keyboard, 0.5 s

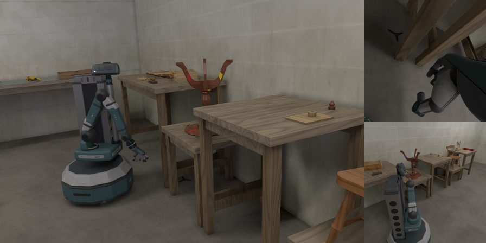R -385 881 2125, -14 99 1, 99 14 -10, 27, tips 16 18 106, 16 76 108, 6 44 74. Base. Camera 1154, -2 26 97, 100 6 0

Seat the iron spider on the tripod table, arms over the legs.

B -141 0 0.0
